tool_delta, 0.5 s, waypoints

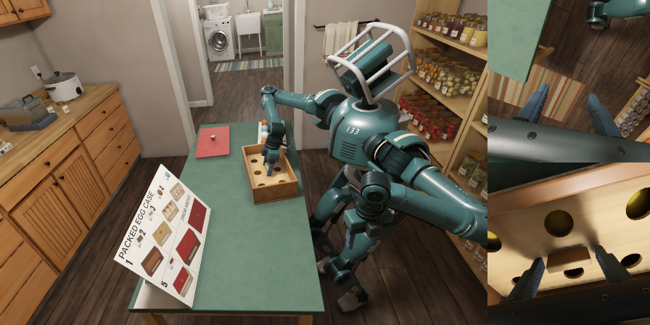R 31 780 1019, -24 97 -4, 14 0 -99, 77. L 268 660 482, 0 100 0, 99 0 14, 60. Base. Camera 839, -6 58 81, 99 10 0

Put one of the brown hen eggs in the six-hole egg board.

R489471437501503506495 L500500500 B500500500
